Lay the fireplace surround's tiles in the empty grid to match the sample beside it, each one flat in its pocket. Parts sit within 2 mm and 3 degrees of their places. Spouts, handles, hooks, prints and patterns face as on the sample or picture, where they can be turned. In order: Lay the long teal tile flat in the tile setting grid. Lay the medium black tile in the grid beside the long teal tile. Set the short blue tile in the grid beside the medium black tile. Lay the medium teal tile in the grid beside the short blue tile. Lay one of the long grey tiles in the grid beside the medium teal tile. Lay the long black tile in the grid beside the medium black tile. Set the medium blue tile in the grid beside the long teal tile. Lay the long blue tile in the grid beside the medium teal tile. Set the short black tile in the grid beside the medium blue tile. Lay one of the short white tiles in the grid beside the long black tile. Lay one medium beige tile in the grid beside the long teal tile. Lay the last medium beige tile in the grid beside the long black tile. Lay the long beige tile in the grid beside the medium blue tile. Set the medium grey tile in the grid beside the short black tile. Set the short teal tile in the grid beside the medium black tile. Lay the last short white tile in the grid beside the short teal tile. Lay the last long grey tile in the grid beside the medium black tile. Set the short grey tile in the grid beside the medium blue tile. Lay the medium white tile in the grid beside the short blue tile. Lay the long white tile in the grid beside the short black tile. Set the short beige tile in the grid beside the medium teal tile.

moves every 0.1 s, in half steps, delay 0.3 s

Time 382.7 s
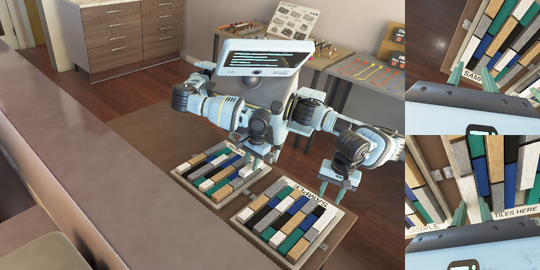C535 R558695479499600500431499572028e491640514 L612678423500600500413500550040e672650464

hold
R500510500
R500520500
R498522500
R498520500
R500518500
R502514500
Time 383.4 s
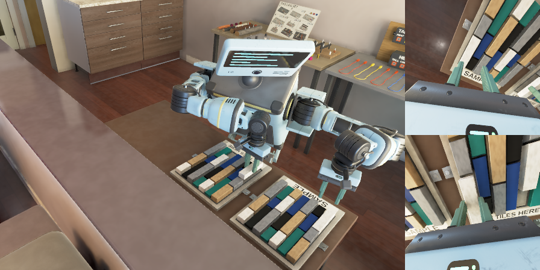C535 R558697479499600500431499572028e490642513 L612678423500600501413500550040e672650464

R500512502
R500510502
hold
R500504500
hold
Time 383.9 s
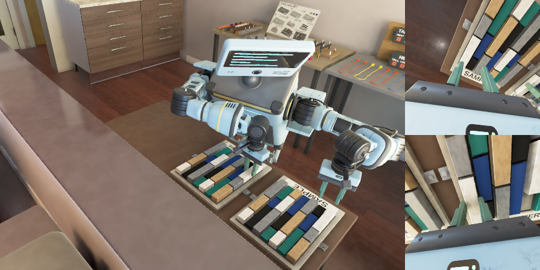C535 R558702479499600500431499572028e490644513 L612678423500600501413500550040e672650464

hold
R500504500500500500513
R500502500
R500500500
R500496500
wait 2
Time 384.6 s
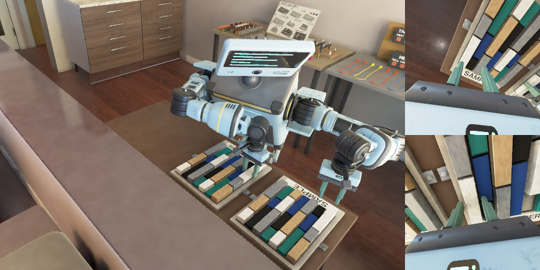C535 R558702479499600500431499572041e490644513 L612678423500600501413500550040e672650464

hold
R500480500
R494462500500500500506
R467454508500504500500
R435456519500508500500
R412470526500518500500
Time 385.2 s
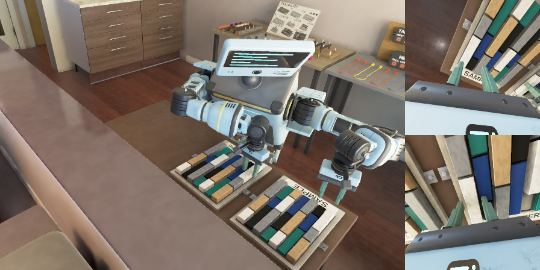C535 R558700479499600500431499572041e490643513 L612678423500600501413500550040e672650464

R400488531500528500500e411488545
R400498531502534500500e411492551
R404500529502536500500e418496554
R404500529502538500500e420498560
R404500529500540500500e430496561
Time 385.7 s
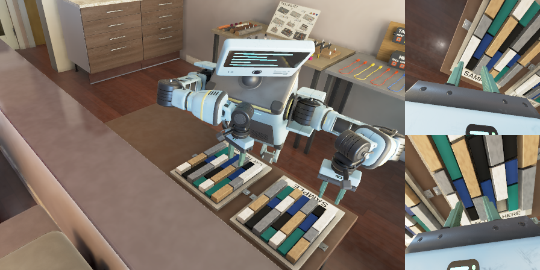C535 R540691484499600500441500581047e473638521 L612678423500600501413499550040e672650464

R404500529500538502500
R404500527502538502500
R404500527502538500500
R404500529500538500500
R404500529500538502500e451502578
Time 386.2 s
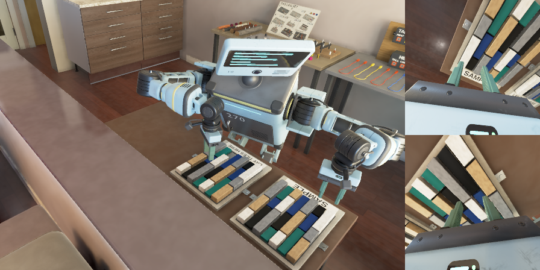C535 R514691492500600500473500596047e453638537 L612678423500600500413499550040e672650464

R404500529500538502500
R406500529500538500500
R404500529500538500500
R404500529502538500500
R404500529502538502500e479508570
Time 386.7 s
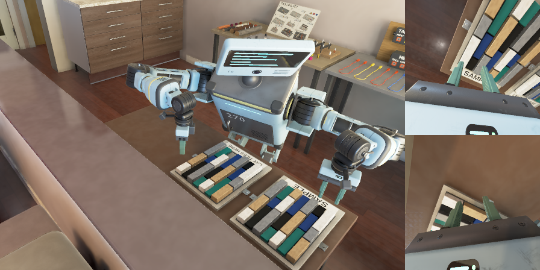C535 R488691500500600500509500600047e438640558 L612678423500600501413499550040e672650464

R406500527500538502500e485508563
R404500527500538502500e487510563
R404502529500538500500e490512559
R402500529500538500500e494508553
R400502531500534502500
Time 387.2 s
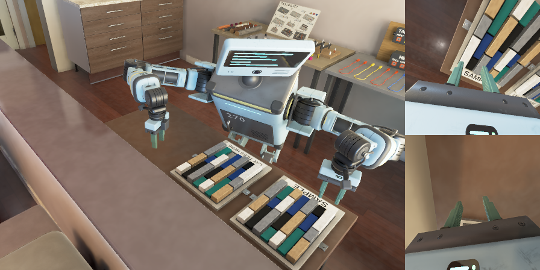C535 R462691508500600500544500590047e431643578 L612678423500600501413499550040e672650464

R402504531500530502500
R414510526500520500500
R433514519500510500500
R459518513500504502500
R478518508
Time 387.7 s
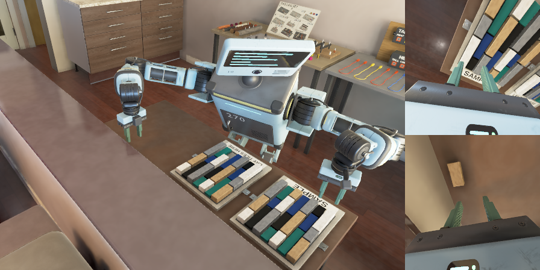C535 R436692517500600501571499571047e429646592 L612678423500600500413499550040e672650464

R492514503
R498510500
R500506500
hold
hold
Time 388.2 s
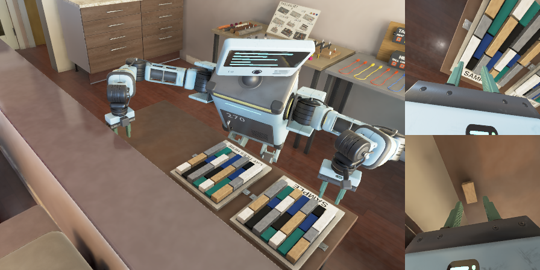C535 R425696520500600500574500567047e429649596 L612678423500600500413500549040e672650464

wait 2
R496512504
R492524507500502500500
R491532509
R493534509
R496528504
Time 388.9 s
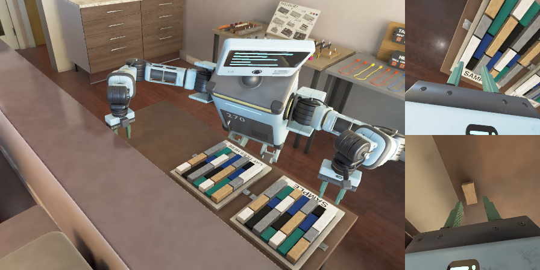C535 R425698520500600500574500567047e429650596 L612678423500600501413499550040e672650464

R500516502
R500506500
R500502500
R500502500500500500475
hold
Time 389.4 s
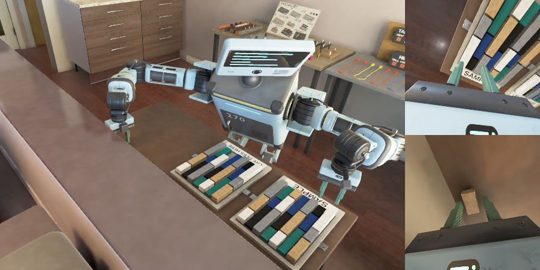C535 R424705522500600500575500566047e429652598 L612678423500600501413500550040e672650464

R500500500
hold
hold
hold
R500480500500500500493
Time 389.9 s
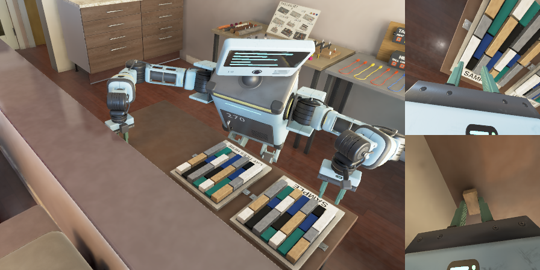C535 R424705522500600500575500566028e429652598 L612678423500600501413500550040e672650464

R502458500500500500504e502482498 Le500502500
R518436497500496500500e502476496
R540426495500490500500e503472490
R568442493500478500500
R587464490500468500500
R591482489502464498500
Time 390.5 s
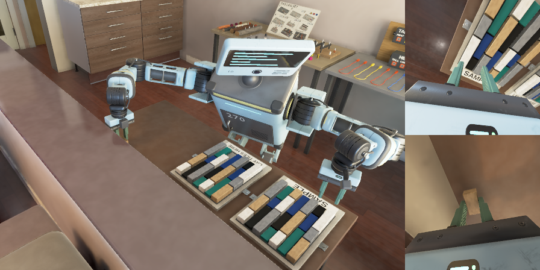C535 R425697521500600500574500567027e429649597 L612678423500600501413500550040e672650464

R589494490502464498500
R590500492500462498500
R588500492500462500500e502488470
R588500492500462500500e503486464 L500500500
R587500490500462498500e507484455
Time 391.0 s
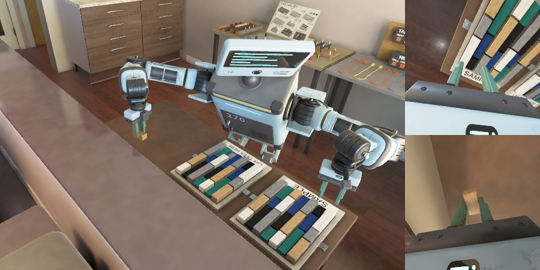C535 R447688519500600501553499585027e429645592 L612678423500600500413500550040e672650464

R587500490500462498500e508488449
R588500492500462498500e510484449
R588500492500462498500
R588500492500462500500
R587498490500462500500
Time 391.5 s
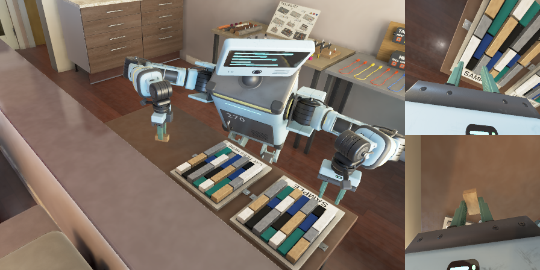C535 R470688517499600501519499598027e431642581 L612678423500600501413500550040e672650464

R585498490500464498500
R588500492500462498500e531482432
R588500492500462500500
R588500492500462500500
R586500492500462498500
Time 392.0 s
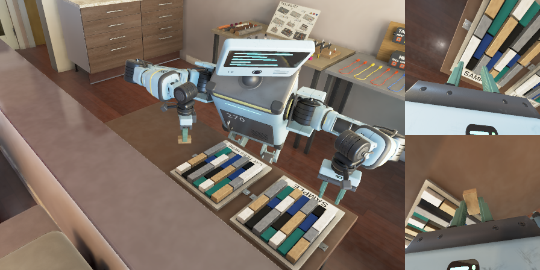C535 R496688514500600501480499598027e438637560 L612678423500600500413500549040e672650464

R585498490500462498500e551486432
R587500490500464500500
R594502491500466500500
R598506491500470498500
R586510492498480498500
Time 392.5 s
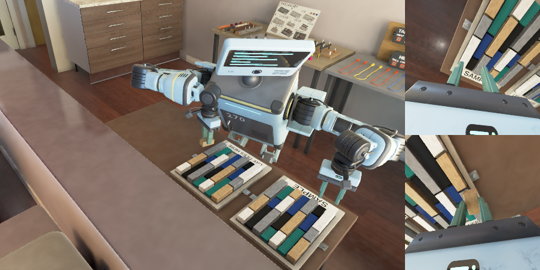C535 R518689511499600501449499586027e449634544 L612678423500600501413500550040e672650464

R566516493498490500500
R536522497
R514524499e511508489
R502518500e500504498
R500510500e498502500
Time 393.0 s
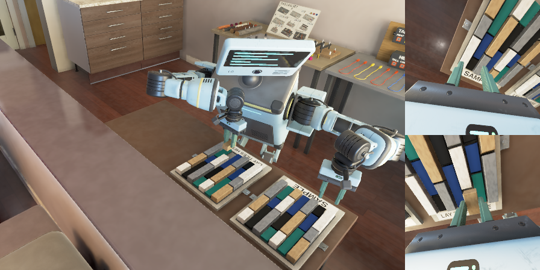C535 R541691509499600500431499572027e466634527 L612678423500600501413500550040e672650464

Re498502500
hold
hold
hold
hold
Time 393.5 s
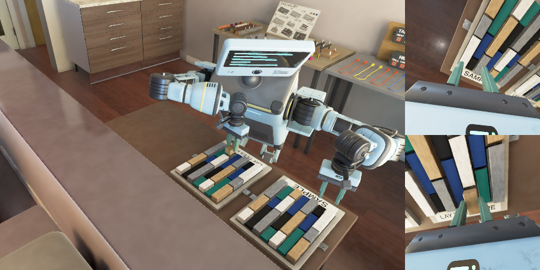C535 R542695509499600500431499572027e468635525 L612678423500600501413500549040e672650464

R500510500
R500520500
R500524500
R500522500
R500518500
R500514502
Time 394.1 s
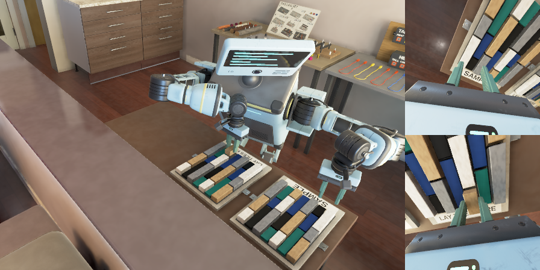C535 R542697509499600500431499572027e468636525 L612678423500600501413500550040e672650464

R500512502
R500510500
R500508500
hold
hold
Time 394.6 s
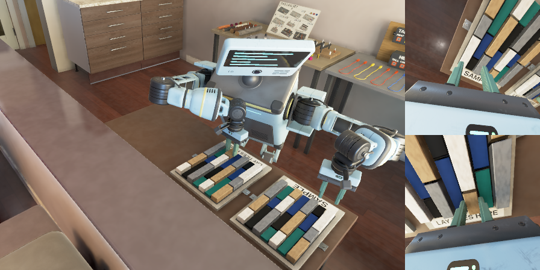C535 R542702509499600500431500572027e468639524 L612678423500600501413500550040e672650464

R500502500500500500513
hold
R498500500
R498496500
R500496500
hold
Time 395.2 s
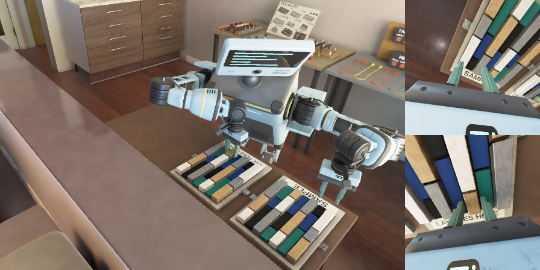C535 R542702509499600500431499572040e468639524 L612678423500600501413500550040e672650464

hold
R500486500 L500500500500500500540
R500468500 L500500500500500500540
R500444500e499464512 L500500500500500500540
R500428500500500500540e499454516 L500500500500500500540
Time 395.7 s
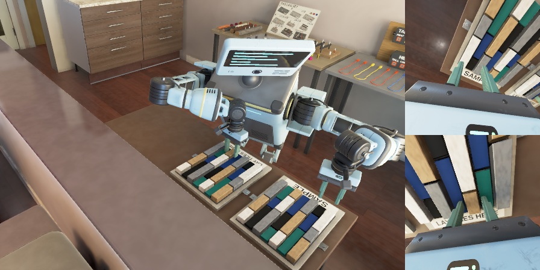C535 R542702509499600500431499572040e468639524 L612678423500600501413500550040e672650464

R500438500500500500540 L500500500500500500538
R500470500502500500540 L500500500
R500494500502500500540
R500500500500500500535
hold
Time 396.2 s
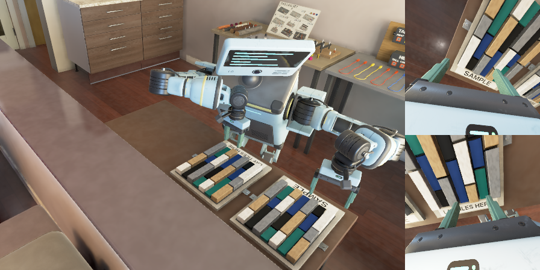C535 R542687509499600500431500572068e468631527 L612678423500600500413500549108e672650464

hold
hold
hold
hold
hold
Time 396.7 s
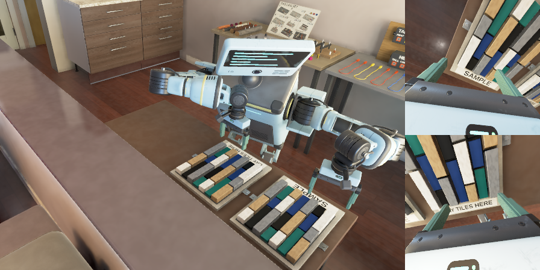C535 R542687509499600500431499572110e468631527 L612678423500600501413500550110e672650464

hold
hold
hold
hold
hold
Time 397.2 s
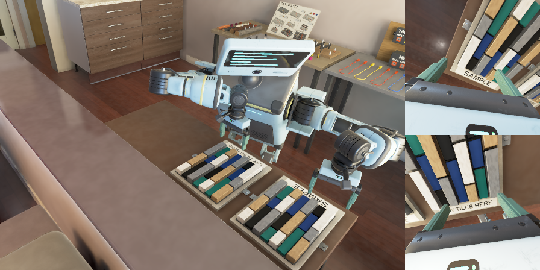C535 R542687509499600500431499572110e468631527 L612678423500600501413500549110e672650464

done
